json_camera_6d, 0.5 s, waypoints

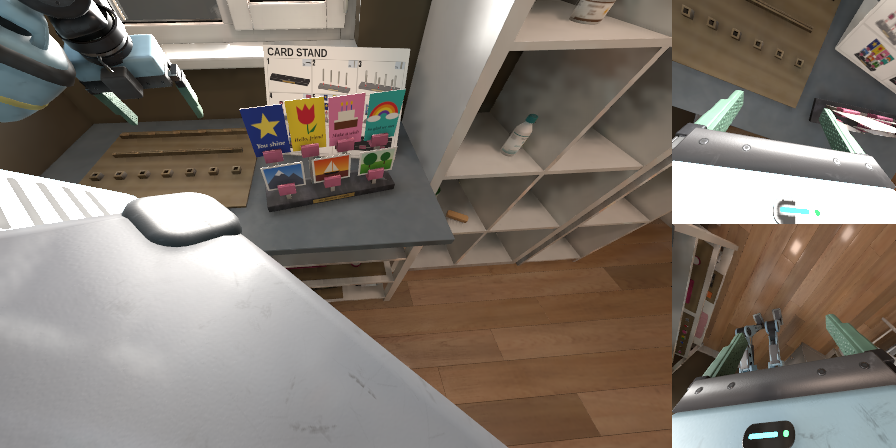R 362 154 129, 0 58 81, 78 51 -36, 110. L -324 -209 423, -9 27 96, 97 -19 15, 107. Base. Head 38 54. Camera 482, 0 -59 -81
{"right": {"position": [0.362, 0.154, 0.129], "rotation": [0.623, -0.636, 0.455, 0.782, 0.508, -0.360], "gripper": 0.110}, "left": {"position": [-0.324, -0.209, 0.423], "rotation": [-0.218, -0.945, 0.242, 0.972, -0.187, 0.145], "gripper": 0.107}, "base": [0.000, 0.000, 0.000], "head": [0.662, 0.941]}

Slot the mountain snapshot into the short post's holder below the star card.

{"done": true}
